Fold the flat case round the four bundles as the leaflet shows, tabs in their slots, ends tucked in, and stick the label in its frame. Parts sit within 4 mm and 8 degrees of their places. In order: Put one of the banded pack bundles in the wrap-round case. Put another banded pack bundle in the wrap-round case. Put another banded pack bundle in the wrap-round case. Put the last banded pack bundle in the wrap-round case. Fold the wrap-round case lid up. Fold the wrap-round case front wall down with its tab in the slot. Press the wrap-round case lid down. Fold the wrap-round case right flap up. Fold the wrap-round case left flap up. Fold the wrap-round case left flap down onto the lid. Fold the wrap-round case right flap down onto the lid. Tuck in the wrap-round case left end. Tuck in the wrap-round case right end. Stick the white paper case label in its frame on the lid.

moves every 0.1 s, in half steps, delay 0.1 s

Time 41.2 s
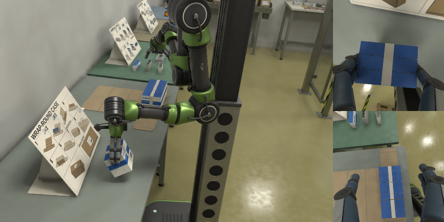C529 R498665704508588547599500484126t500425646i512574646m488575646e529645597 L460698516500600495500505600105t500560647i512438647m488438647e544647522

L527498611516546498500
L527498611516546498500
L527500611515544500500
L527500611517544501500
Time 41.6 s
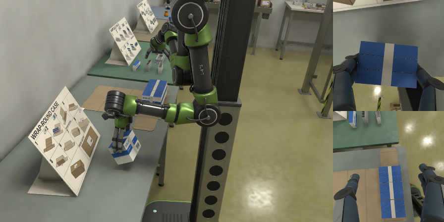C529 R499665704508588547599500484126t500425646i512574646m488575646e529645597 L465698538501600504531496595105t500560647i512438647m488438647e545647514

L527500611517544501500
L527498611517546501500
L526498613516546503500
L526498613518546503500
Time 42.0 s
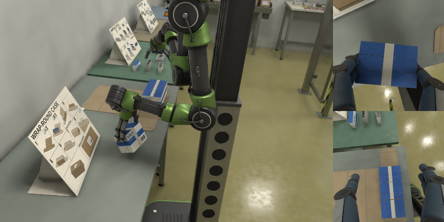C529 R499665704508588547599500484126t500425646i512574646m488575646e529645597 L470698557502599512555489583105t500560647i512438647m488438647e540648509

L526498613517544505500
L527498611517544505500
L527498611518544508500
L526498613518544508500
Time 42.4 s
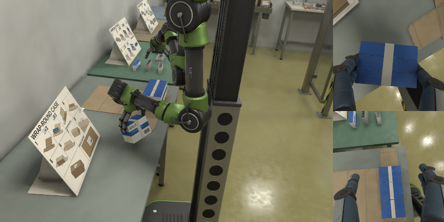C529 R498665704508588547599500484126t500425646i512574646m488575646e529645597 L474698576504598520575484564105t500560647i512438647m488438647e531650509

L526498613518544508500
L526498613518544510500
L526498613518544510500t500467500i500531501m500532502
L526498613517544511500
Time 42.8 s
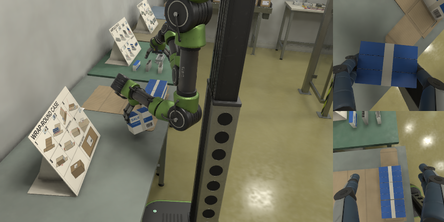C529 R498665704508588547599500484126t500425646i512574646m488575646e529645597 L477698593505596527588483544105t500560647i512438647m488438647e524650513

L526498613519542512500
L527498611519542512500
L527498611518542514500
L527498611518542514500
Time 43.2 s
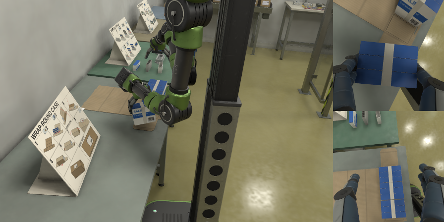C529 R498665705508588546599500484126t500425646i512574646m488575646e529645597 L482699615506593536598488516105t500560646i512438647m488438647e513650525

L527496611519542517500
L527496609519540517500
L523496590515534515500
L516496555
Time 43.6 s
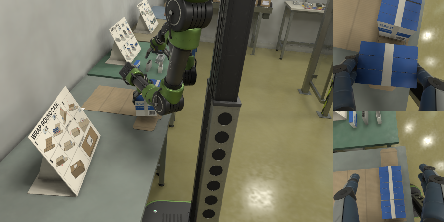C529 R498665705508588546599500484126t500425646i512574646m488575646e529645597 L486699632507590543600496493105t500560646i512438647m488438647e509648535

hold
hold
hold
hold
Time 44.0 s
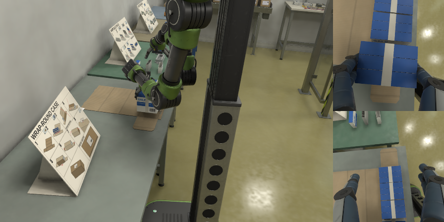C529 R498665705508588546599500484126t500425646i512574646m488575646e529645597 L487698640507589546599500484105t500560646i512438647m488438647e507646541

hold
hold
L502498496
L500500496
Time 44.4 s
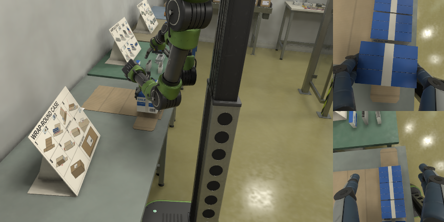C529 R498665705508588546599500484126t500425646i512574646m488575646e529645597 L487698640507589546599500484105t500560646i512438647m488438647e507646541

hold
hold
hold
L507520514
